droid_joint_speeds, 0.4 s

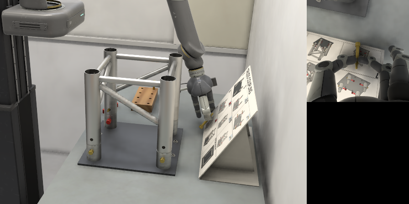R joints -28 70 -12 93 -48 6 -28, 654 125 61, 31 -14 -94, -9 98 -18, 2, tips 0 -15 158, 30 96 176, 0 10 161, -30 102 174. Torso joints 979. Base. Camera 629 -1359 775, -12 91 -41, 99 15 4

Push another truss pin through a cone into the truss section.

[0.02, -0.04, 0.04, 0.01, -0.02, 0.06, -0.04, 1.00, 0.000, 0.000, 0.000, 0.000, -0.004, 0.002, 0.000, 0.000, 0.000, 0.000, 0.003, -0.002, 0.000, 0.000, 0.000, 0.000]
